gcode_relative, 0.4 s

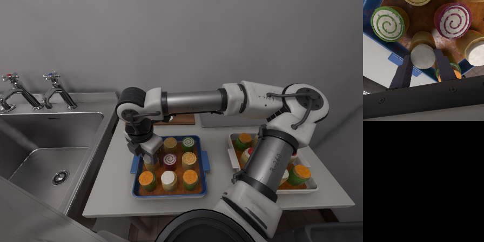R 441 229 80, 0 0 -100, -21 -98 0, 40. Base. Head 22 45. Camera 246 31 509, 66 26 -71, 37 -93 0

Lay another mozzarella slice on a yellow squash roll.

G91 G1 X-1.0 Y0.2 Z-1.0 A0.0 B0.0 C0.0 S38.0
